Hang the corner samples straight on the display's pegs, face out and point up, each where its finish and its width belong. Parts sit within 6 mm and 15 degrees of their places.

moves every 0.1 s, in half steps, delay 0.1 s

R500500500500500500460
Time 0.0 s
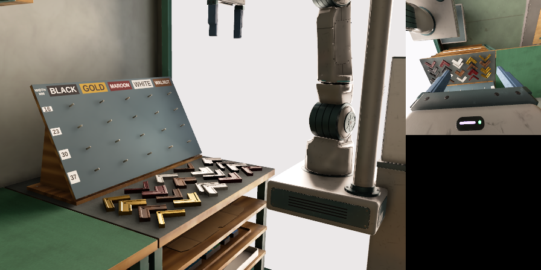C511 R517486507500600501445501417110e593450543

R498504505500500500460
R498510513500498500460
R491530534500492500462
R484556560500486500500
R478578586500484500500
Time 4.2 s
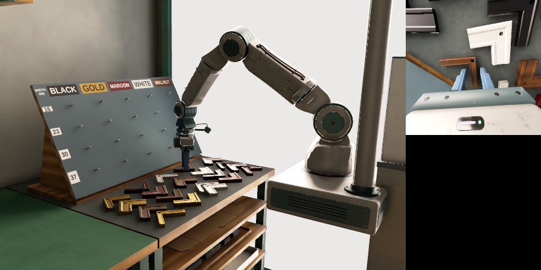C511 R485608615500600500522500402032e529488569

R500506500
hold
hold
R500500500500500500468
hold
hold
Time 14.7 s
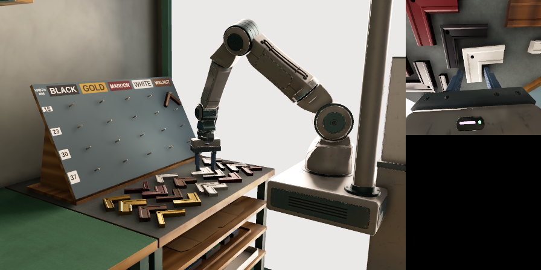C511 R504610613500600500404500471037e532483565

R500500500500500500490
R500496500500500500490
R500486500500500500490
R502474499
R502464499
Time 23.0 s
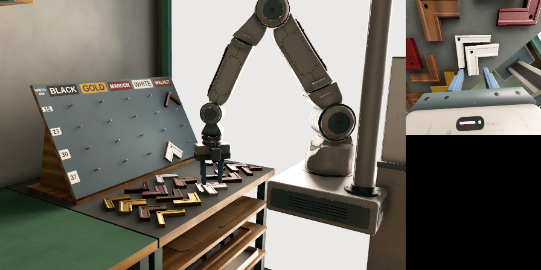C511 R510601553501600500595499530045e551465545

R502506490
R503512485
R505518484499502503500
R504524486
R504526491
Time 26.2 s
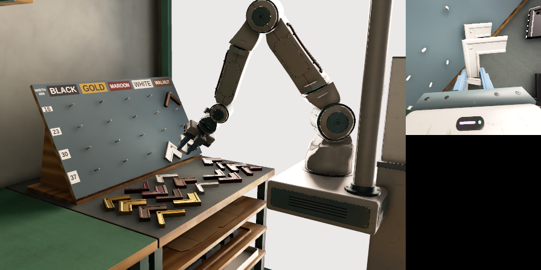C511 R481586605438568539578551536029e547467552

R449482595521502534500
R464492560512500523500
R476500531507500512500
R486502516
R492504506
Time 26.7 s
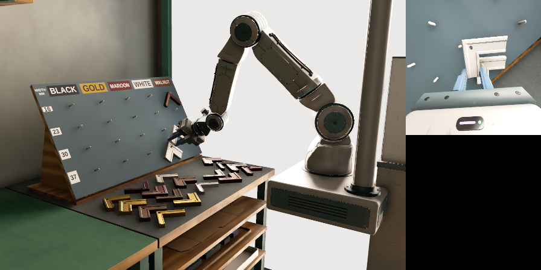C511 R470583623425547546566563542029e536477561

R495504503
hold
hold
R500500500
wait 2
R495496498
R490492494
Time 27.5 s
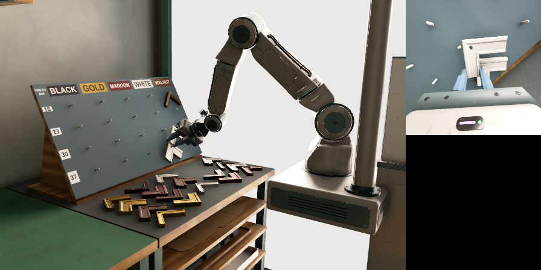C511 R469583624425547547566563542029e535479561

R483486489
R477484487
R477486492
R481490494
R484498499
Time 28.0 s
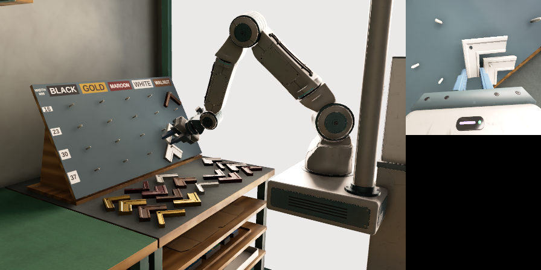C511 R465580622425547547566563542029e536478558

R485504506
R485510510
R485510510
R485510510
R487508509
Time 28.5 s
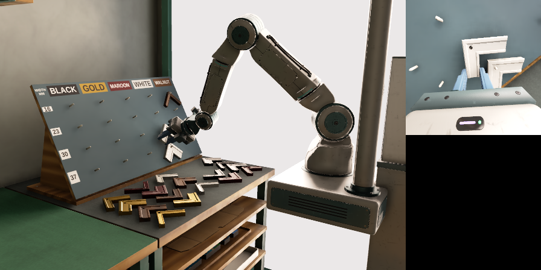C511 R460581623425547547566563542029e534480559

R490506507
R495504503
hold
hold
hold
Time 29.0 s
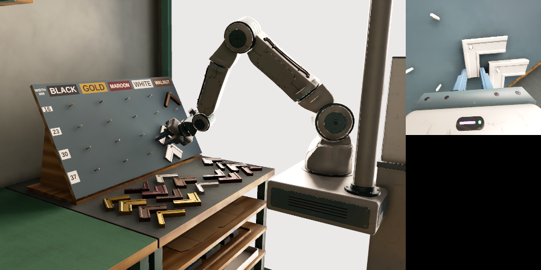C511 R458583624425547547566563542029e532482560

R500500500500500500511
hold
hold
hold
R504498498
R511494494
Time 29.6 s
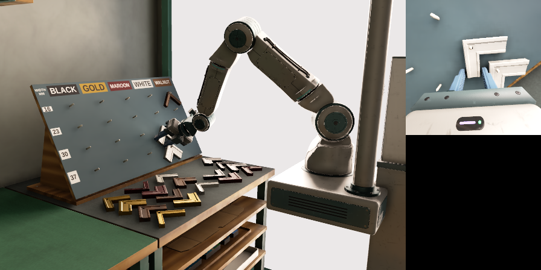C511 R458583624425547547566563542040e532482560

R518488488
R528484481499500498500
R534488466494500489500
R541498444486500478500
R544516416475500461500
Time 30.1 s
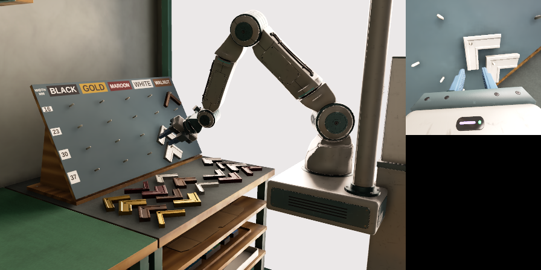C511 R465580619428552545569560540040e536477557

R545536388463500443500
R545550372456500430500
R547556366453500425500
R544556370454498427500e490512532
R540554379455498433500e466530529
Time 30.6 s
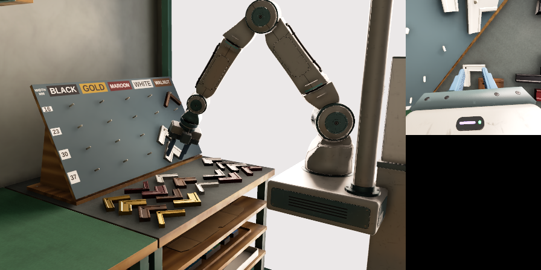C511 R477591589468593521593526525040e546468555

R532546402465498446500
R520536440478500467500
R510524472489500483500
R503514489
R501508497
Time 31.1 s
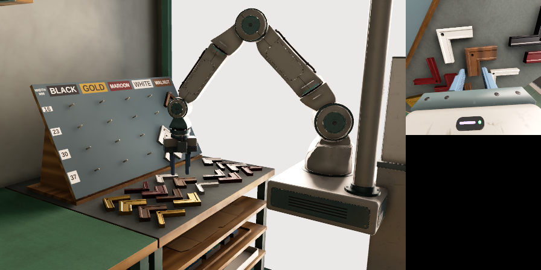C511 R483600572501600500597499524040e539475559

hold
hold
hold
R500506500500502500512
R500512500
R500522500501500502500
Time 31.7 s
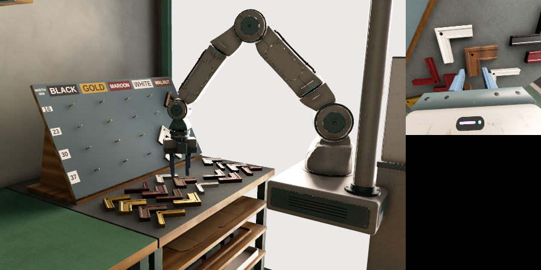C511 R483601571501600500597499523052e538476559

R500528500
R502532499
R500530500
R500522500
R501512502
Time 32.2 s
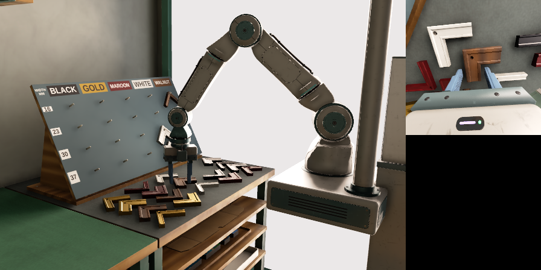C511 R483608571500600500597500523052e534479560

hold
hold
hold
R500500500500500500460
R500500500500500500460
R500500500500500500460
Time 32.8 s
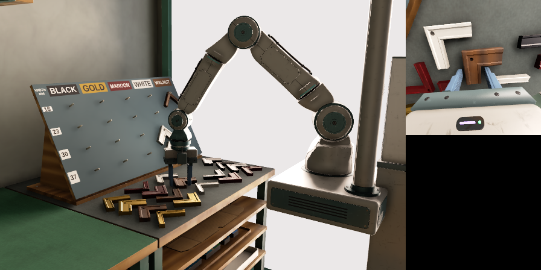C511 R483610572500600500597500523039e533480560

R500500500500500500490
R500494500500500500490
R500486500500500500490
R500474500
R501464502
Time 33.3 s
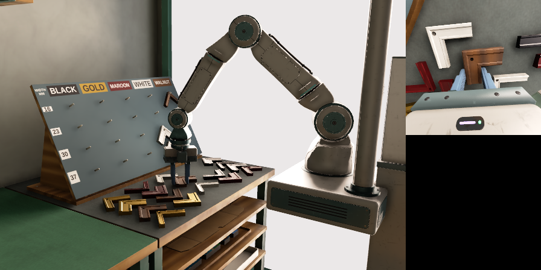C511 R483608571500600500597500523036e534479560

R503458519504500507500
R506458546511500517500
R512466582520500530500
R515478619528502544500
R521486643533500553500
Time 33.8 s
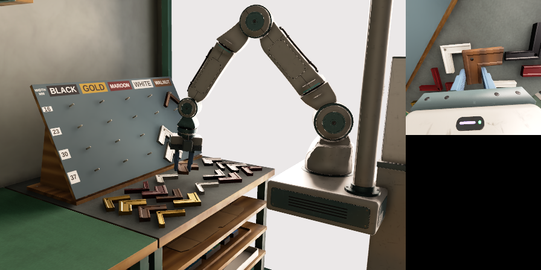C511 R484598583485598510596513524036e542472560

R523488655537500557500
R523488658538500559500e512510561
R522488656538502559500e499528584
R522488652536502555500
R519490637533500550500
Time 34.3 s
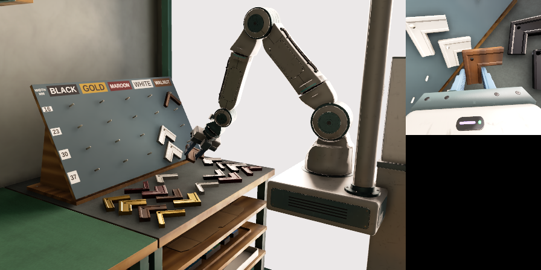C511 R489595622440571537580550533036e548472574

R512496607525500539500
R503500569516500526500
R494502535509500513500
R491504514
R493504508
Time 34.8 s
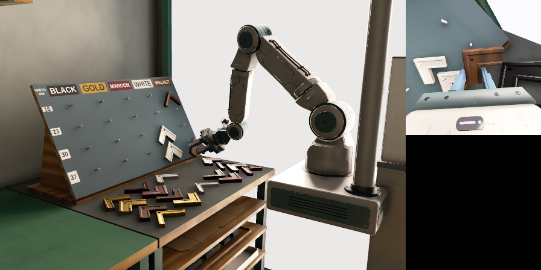C511 R490595642425547547566562542036e545483591

R496504505
hold
hold
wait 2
R500496504
R498492510
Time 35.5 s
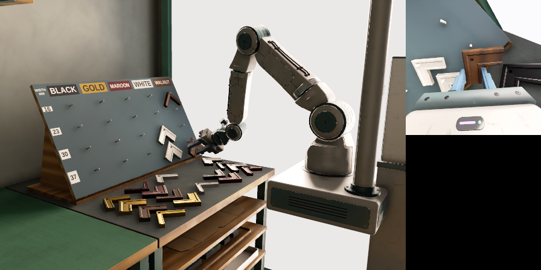C511 R489595643425547547566562542036e544484591

R499488516498500501500
R500486521
R498488522
R495494516
R490500512
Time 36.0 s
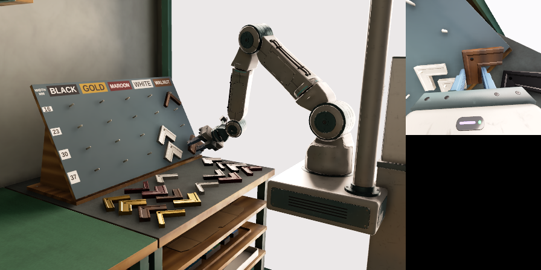C511 R489593647425547546566563542036e546483592

R489506508
R486508508
R484510508
R485510510
R487508509
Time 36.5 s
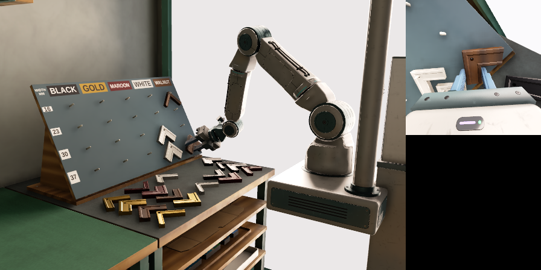C511 R486594650425547546566563542036e545485594

R489506506
R493504504
hold
hold
hold
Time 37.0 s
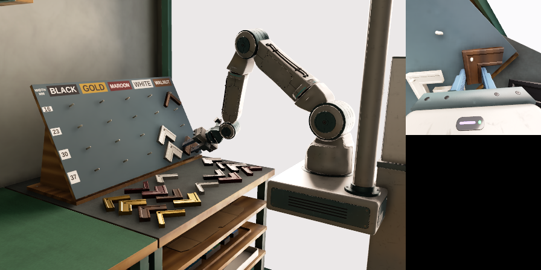C511 R484596652425547546566563542036e543487594

R500500500499500498510
R500500500499500498509
hold
hold
R504496498
R510492493
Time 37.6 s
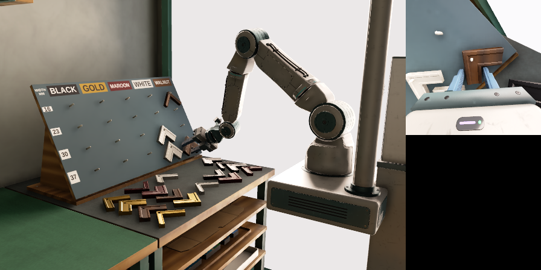C511 R484596652425548546566563542045e543487594

R518488488
R526484481
R522484465494500494500
R510486442489500483500e522456461
R485494413481500469500
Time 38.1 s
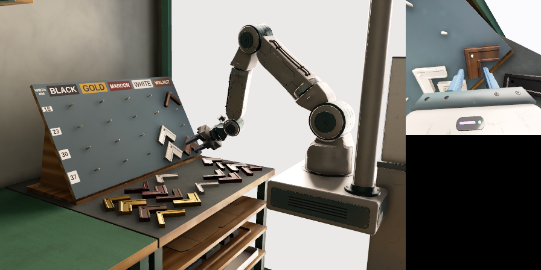C511 R488593647426550546567562541045e546482591

R462504386472500456500
R443512367466500448500
R437514359463500443500
R437516357464500440500
R440516357464500440500
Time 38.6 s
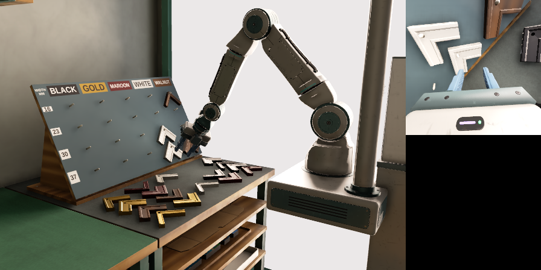C511 R479594618452582529587541528045e547472574

R446518364466498444500e445542491
R450520377467498450500e435558494
R463522404474500459500
R478522441484500474500
R492516472491500487500
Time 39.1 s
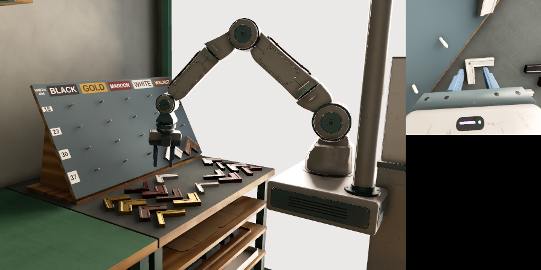C511 R465598586495600503597504523045e534483570

R501510493
R500506500
hold
hold
hold
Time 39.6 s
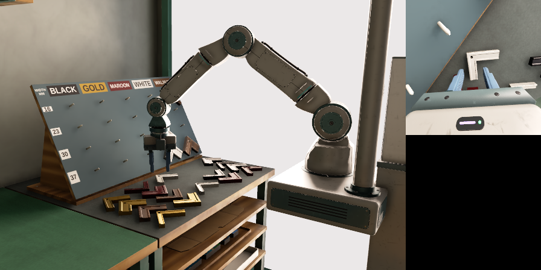C511 R464601582501600499597499522045e530487570

R500506500501500502493
R497514499
R497524499
R498528501
R498532501
R500530500
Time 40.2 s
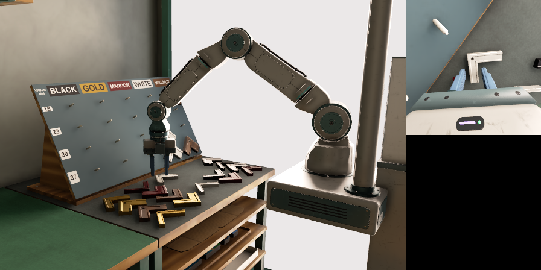C511 R463605582500600500597500522038e529489570

R500522500
R500512500
R500504500
hold
R503500501500498500500
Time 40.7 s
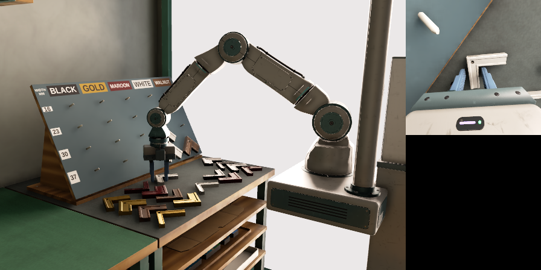C511 R463610582500600500597500522038e527492571

hold
R500500500
R500498500500500500462
hold
R500500500
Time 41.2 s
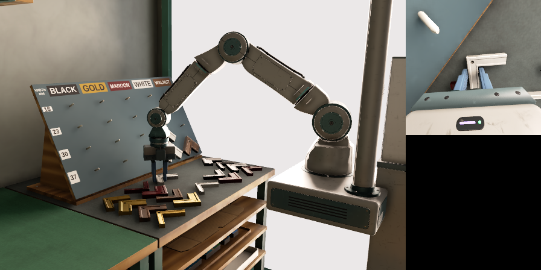C511 R463610582500600500597500523022e527492571

hold
R500498500
R500490500
R500482500
R501468502501500502500
R499456507502500504500
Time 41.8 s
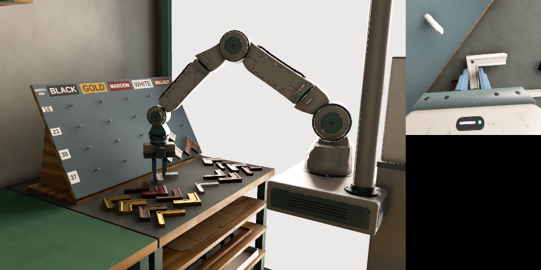C511 R463607582500600500597500523022e528491571

R498436526510500515500
R497420549519500528500
R494400582531502549500
R493390610540502563500
R493384624545500571500
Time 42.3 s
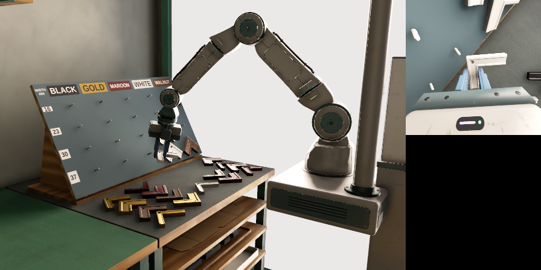C511 R462588595474595516595522524022e539477568

R491384625546500573500
R491390616544500570500e511480440
R488404601539500561500e490500460
R488436576529502541500e480510483
R489468547517502523500
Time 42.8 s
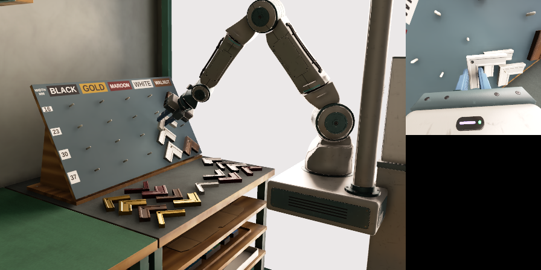C511 R460561624428554544570560539022e548467557

R489492522507500510500
R490502507
R494504506501500502500
R495502503
R498502501
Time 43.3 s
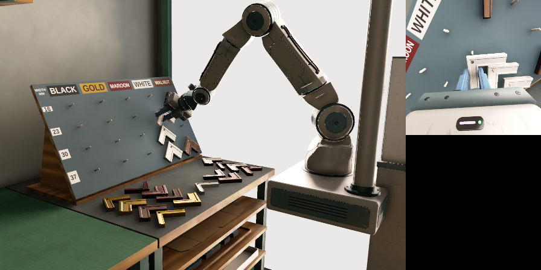C511 R458559629425547546565563542022e545469557

hold
hold
R500500500
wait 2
R499496507499500498500
R499494512499498498500
R498494517499498498500
R495496516499498498500
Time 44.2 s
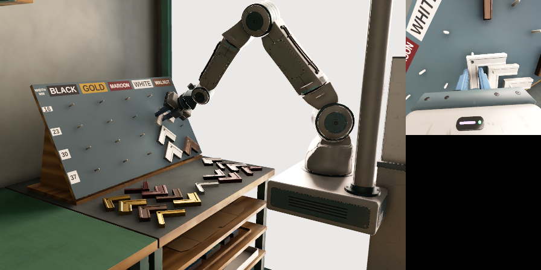C511 R457559630425548546566562542022e545469558

R491502514
R489508508
R485510510
R482510509
R485510510
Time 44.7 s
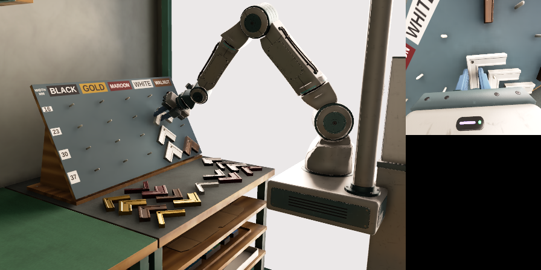C511 R455559633425548545566562543022e544471562

R486508508
R491506505
R495504503
hold
hold
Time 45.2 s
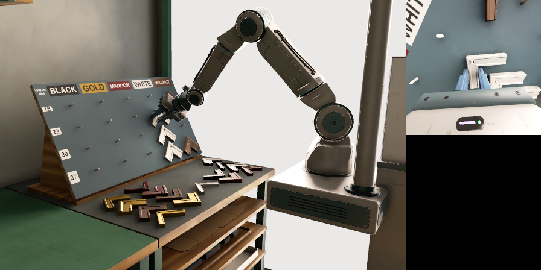C511 R452562635425548545566562543022e541474563

hold
R501500502500500500510
R501500502500500500509
hold
hold
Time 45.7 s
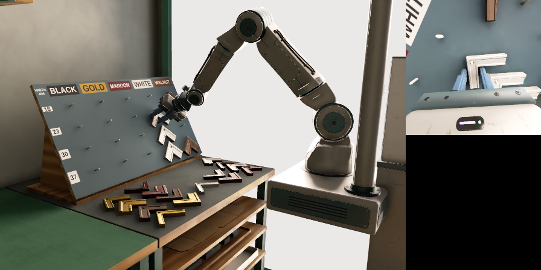C511 R452562635425548545566562543031e541474563

R504496498
R510492493
R518488488
R527484483
R538490469494500494500
R549502447491500487500
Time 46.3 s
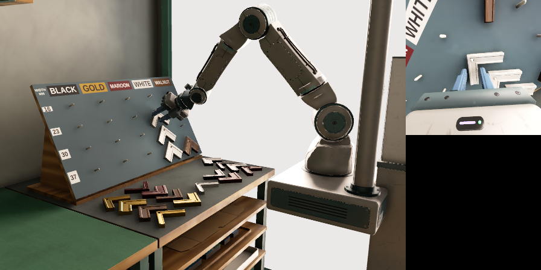C511 R455560633425548545566562543031e544471561

R558524422484500474500
R566548399479500464500
R570566384473500458500
R570574377470500452500
R570574377469500451500
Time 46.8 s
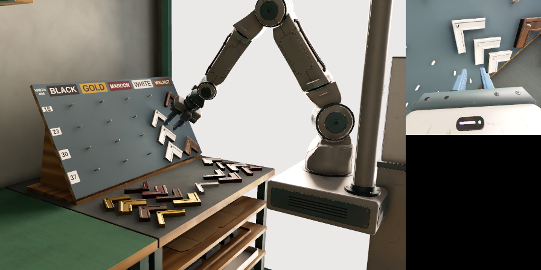C511 R470567612439571536579551534031e555462555

R570572377469500451500
R571574374470500452500e497504511
R573576373470500452500e478514505
R570576377470500452500
R564572389473500458500
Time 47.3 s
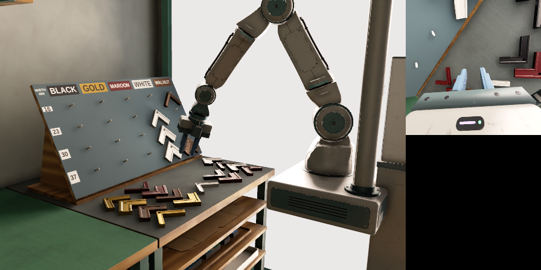C511 R489586580475596515595521525031e557462557

R550562415479500466500
R530546446486500478500
R514528475493500490500
R505516493
R501508497
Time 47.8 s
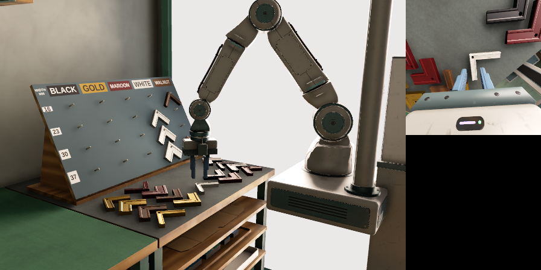C511 R500600562500600500597500523031e548468559

hold
hold
hold
R500506500
R498514501
R498522501
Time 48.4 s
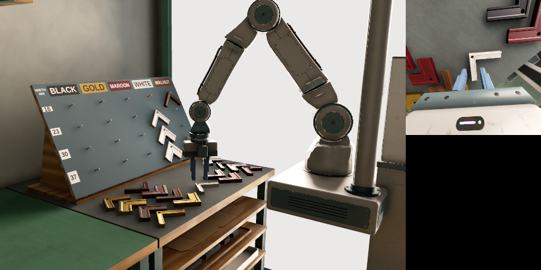C511 R500601561500600500597500523031e547468559

R498528501
R500532500
R500530500
R500522500
R500512500
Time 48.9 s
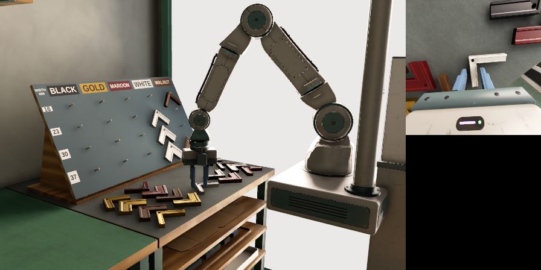C511 R500608561500600500597500523031e542472560

hold
hold
R501500502
hold
hold
hold
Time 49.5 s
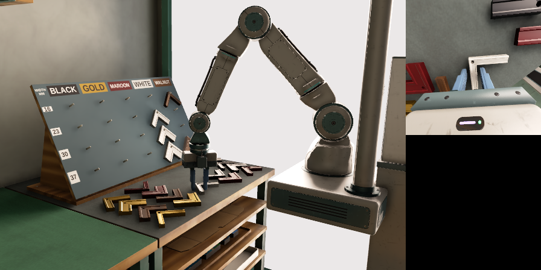C511 R500610561500600500597500523031e541473560

R500500500500502500469
hold
hold
hold
R500494500
R500486500
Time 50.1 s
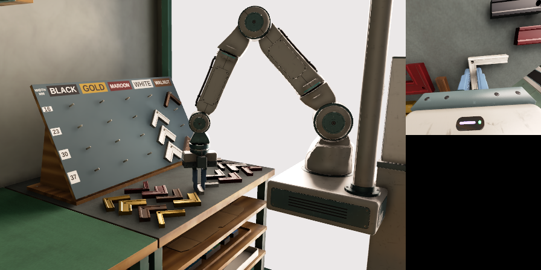C511 R500610561500600500597500522015e541473560

R500474500
R501464502
R493450513503500505500
R480436531508498511500
R462424556513500520500
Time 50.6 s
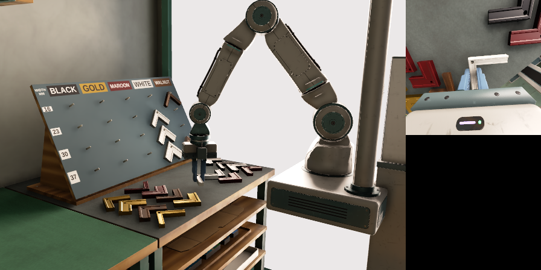C511 R499601563498600501597502522015e546469560

R444416582519500531500
R435414600524500537500
R432414606525500539500
R430414607526500541500
R430412607526500541500
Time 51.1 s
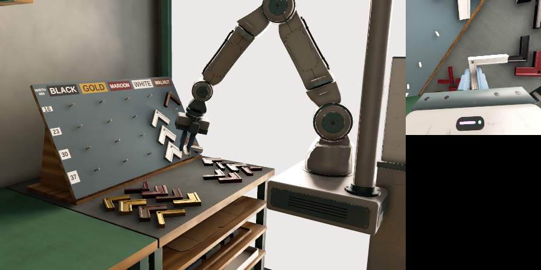C511 R483579586470593519593525525015e559461558

R430410607526500541500
R430410607526500541500
R430410607526500541500
R430410607526500541500
R430416603525500539500e466518500
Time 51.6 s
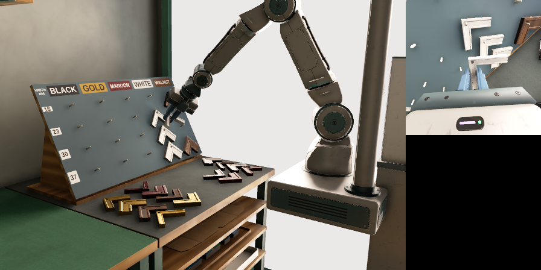C511 R465556613440571537580550534015e561460557

R433424596521500536500
R446444578518502529500
R464468551512502518500
R475488525
R486500512502500504500
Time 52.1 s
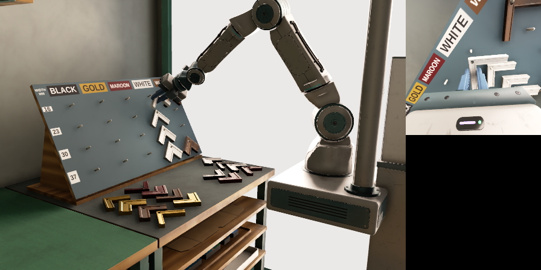C511 R452542632426548547566562542015e553465559

R492504506
R495506503
hold
hold
hold
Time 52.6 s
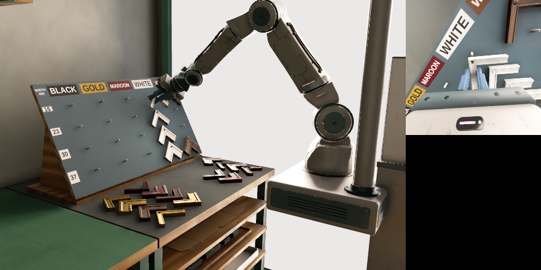C511 R450542634425547547566563542015e550466560

hold
R498498505499498498500
R498496510
R499496514496498497500
R496498514496496497500
R491500514
